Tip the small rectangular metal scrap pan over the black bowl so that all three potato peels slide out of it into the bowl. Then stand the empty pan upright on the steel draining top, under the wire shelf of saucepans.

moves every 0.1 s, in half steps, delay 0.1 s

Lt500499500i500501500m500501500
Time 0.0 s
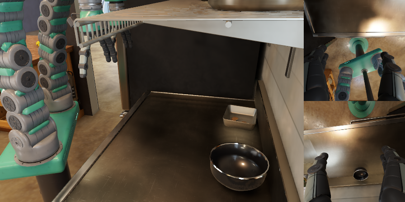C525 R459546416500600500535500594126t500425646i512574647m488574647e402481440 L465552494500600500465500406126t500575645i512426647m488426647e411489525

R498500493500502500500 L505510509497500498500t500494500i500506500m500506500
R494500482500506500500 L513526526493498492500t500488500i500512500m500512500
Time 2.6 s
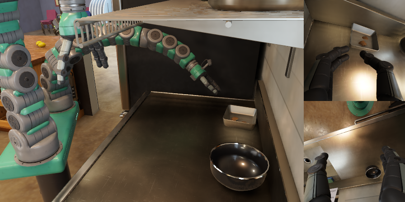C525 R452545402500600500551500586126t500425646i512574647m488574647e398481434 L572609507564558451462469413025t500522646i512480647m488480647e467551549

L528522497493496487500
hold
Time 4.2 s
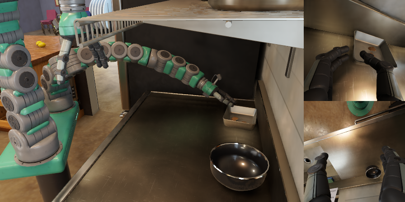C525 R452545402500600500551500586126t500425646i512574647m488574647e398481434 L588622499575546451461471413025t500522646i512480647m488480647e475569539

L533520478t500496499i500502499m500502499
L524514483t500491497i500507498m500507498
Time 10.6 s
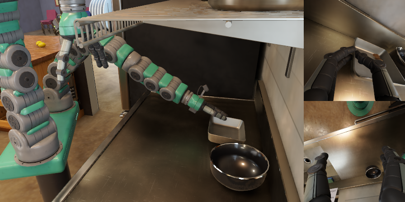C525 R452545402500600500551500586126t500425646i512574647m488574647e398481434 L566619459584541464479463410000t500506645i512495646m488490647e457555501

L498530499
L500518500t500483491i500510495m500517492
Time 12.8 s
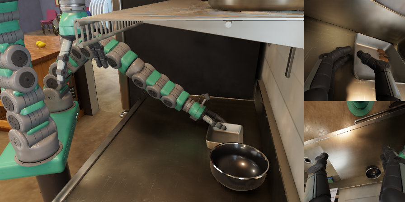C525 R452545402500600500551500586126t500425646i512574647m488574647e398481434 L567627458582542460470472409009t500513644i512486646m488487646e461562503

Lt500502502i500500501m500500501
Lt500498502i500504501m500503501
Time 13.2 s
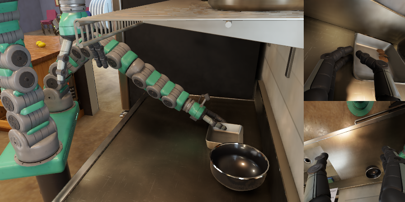C525 R452545402500600500551500586126t500425646i512574647m488574647e398481434 L567627458582542460470472409005t500511646i512489647m488489647e461562503

Lt500494500i500506500
Lt500495497i500504498m500505498
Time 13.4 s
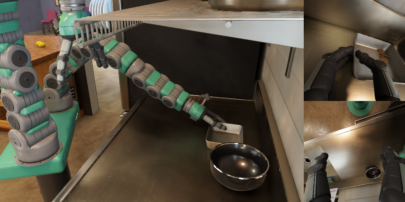C525 R452545402500600500551500586126t500425646i512574647m488574647e398481434 L567627458582542460470472409003t500509646i512491647m488488647e461562503

Lt500487493i500511495m500513495
Lt500479487i500517490m500519492
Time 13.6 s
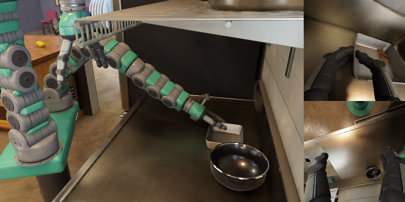C525 R452545402500600500551500586126t500425646i512574647m488574647e398481434 L567627458582542460470472409000t500508645i512492647m488490646e461562503

Lt500478487i500519490m500518492
Lt500478487
hold
L500492500
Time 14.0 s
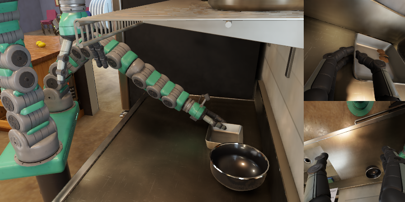C525 R452545402500600500551500586126t500425646i512574647m488574647e398481434 L567627458582542460470472409000t500507644i512493646m488491646e461562503

L500480500
L498462499497500500500
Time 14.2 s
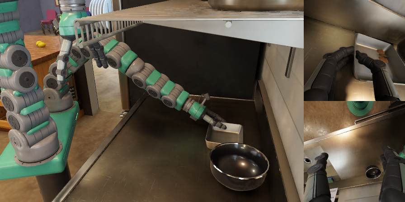C525 R452545402500600500551500586126t500425646i512574647m488574647e398481434 L567626458582542460470472409000t500507645i512494646m488491646e461561503

L501442498496500502500
L499426492493500502500i500516492m500519491
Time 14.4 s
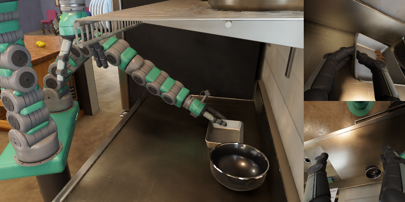C525 R452545402500600500551500586126t500425646i512574647m488574647e398481434 L566621458582542460470471409000t500507645i512494646m488490646e460558503

L498414483490498503500
L496412469489496504500
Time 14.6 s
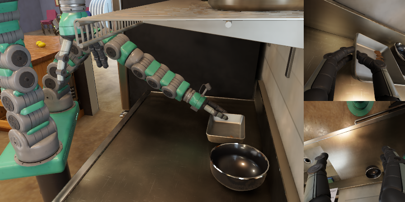C525 R452545402500600500551500586126t500425646i512574647m488574647e398481434 L566611456581541459471468410000t500507645i512494646m488490646e460549505

L496418453492496504500
L496434438497496500500
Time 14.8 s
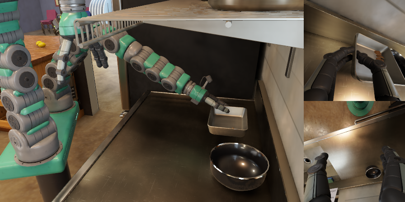C525 R452545402500600500551500586126t500425646i512574647m488574647e398481434 L566604453581541458472465411000t500507645i512494646m488490646e459546505

L497452426505496497500
L495468432515496494500
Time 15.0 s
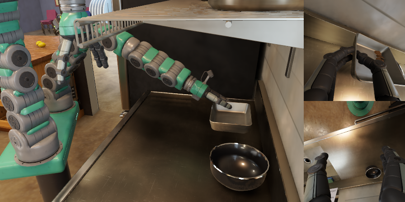C525 R452545402500600500551500586126t500425646i512574647m488574647e398481434 L566597446582541460473465410000t500507645i512494646m488490646e458543502

L494472449526498493500e484516452
L498478468532498492500e491510463
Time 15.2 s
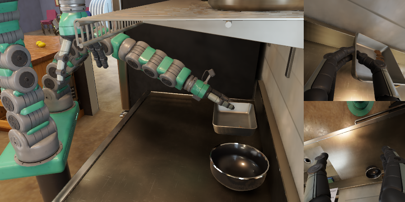C525 R452545402500600500551500586126t500425646i512574647m488574647e398481434 L565595439583542464474473407000t500507645i512495646m488490646e455545495

L500480474530498491500e496512466
R500500500 L500484477526498490500
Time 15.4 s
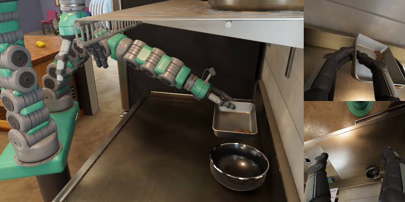C525 R452545402500600500551500586126t500425646i512574647m488574647e398481434 L565592436585544470474485405000t500507645i512495646m488490646e454546491

L497488478521498493500
R500500500 L498488483514500496500
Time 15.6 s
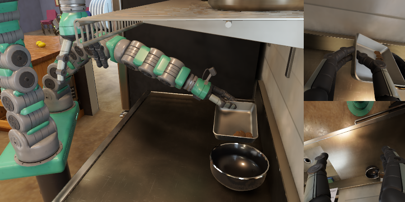C525 R452545402500600500551500586126t500425646i512574647m488574647e398481434 L565591434586544474474495404000t500507645i512495646m488490646e454548488

hold
L501500498
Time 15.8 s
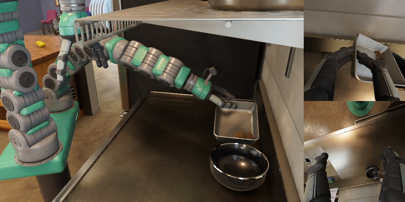C525 R452545402500600500551500586126t500425646i512574647m488574647e398481434 L565590432587544476474500403000t500507645i512495646m488490646e454549486

hold
hold
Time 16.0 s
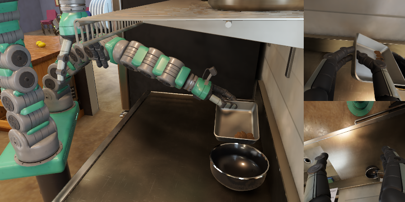C525 R452545402500600500551500586126t500425646i512574647m488574647e398481434 L565590432587544476474500403000t500507645i512495646m488490646e454549486

L502492497505500497500i500515493m500520490
L505484494515502494500
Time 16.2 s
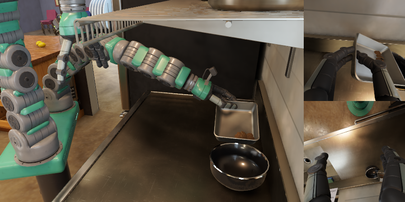C525 R452545402500600500551500586126t500425646i512574647m488574647e398481434 L565590432587544477474500403000t500507645i512495646m488490646e454549486

L507478488523506493500
L508474483530508491500
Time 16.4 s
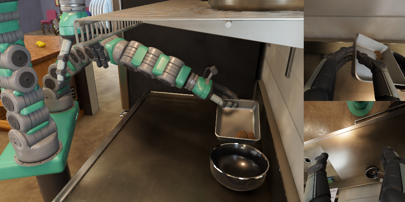C525 R452545402500600500551500586126t500425646i512574647m488574647e398481434 L566587431588543479473508404000t500507645i512495646m488490646e455550485

L509474482533506488500
L507472478533506488500
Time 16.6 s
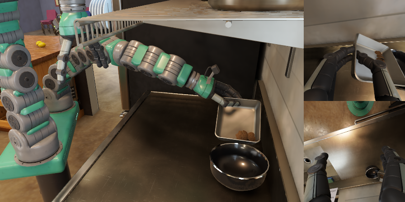C525 R452545402500600500551500586126t500425646i512574647m488574647e398481434 L567585430589542481470521407000t500507645i512495646m488490646e456552483

L507478475531506486500
L504480475531506484500
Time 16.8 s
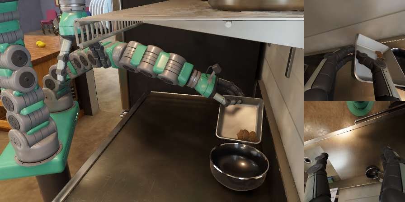C525 R452545402500600500551500586126t500425646i512574647m488574647e398481434 L567582427590541484469533411000t500507645i512495646m488491646e457555481

L503480477532506482500
L501484473532506482500
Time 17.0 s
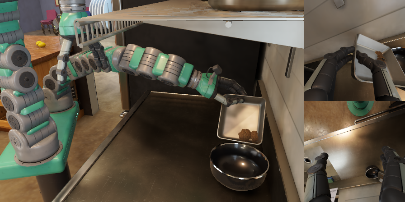C525 R452545402500600500551500586126t500425646i512574647m488574647e398481434 L568580425592537487470545416000t500507645i512494646m488491646e458558478

L498490473531506481500
L497486472529506480500
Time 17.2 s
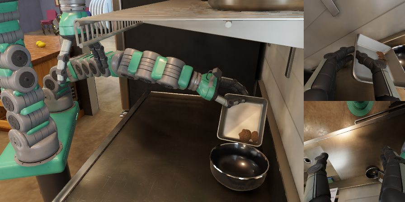C525 R452545402500600500551500586126t500425646i512574647m488574647e398481434 L568579422594532489471557423000t500507645i512494646m488491646e458562475

L495490473529506480500
L494496475529506480500
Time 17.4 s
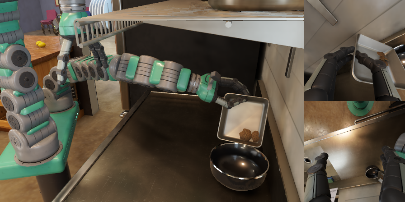C525 R452545402500600500551500586126t500425646i512574647m488574647e398481434 L568577418596525490475569432000t500507645i512494646m488491646e456567471

L493498474530506478500
L491496473529506477500
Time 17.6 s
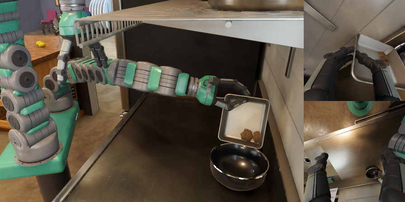C525 R452545402500600500551500586126t500425646i512574647m488574647e398481434 L567577417597520490478576439000t500507645i512494646m488491646e456569470

L488496473529506477500
L489498476529506477500
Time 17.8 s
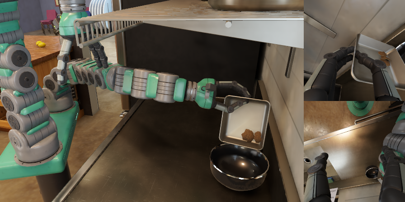C525 R452545402500600500551500586126t500425646i512574647m488574647e398481434 L566576413599513489484584448000t500507645i512494646m488491646e455573468

L488500473527506475500
L488500473525506474500i500516491
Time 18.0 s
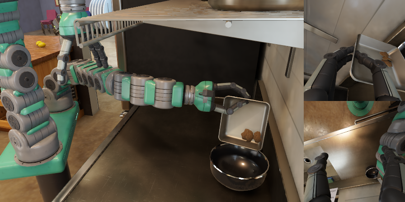C525 R452545402500600500551500586126t500425646i512574647m488574647e398481434 L565575411599505488490590457000t500507645i512494646m488492646e455576467

L487498474525506474500e497538498
L484492475525506474500e497530500
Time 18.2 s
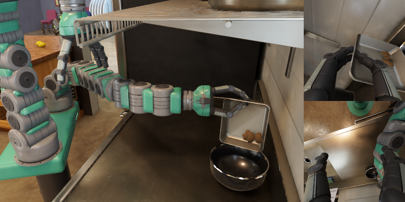C525 R452545402500600500551500586126t500425646i512574647m488574647e398481434 L563576408599497487498594466000t500507644i512493646m488492646e455582466

L483494476525506474500e500536503
L485498478525506474500e504540508
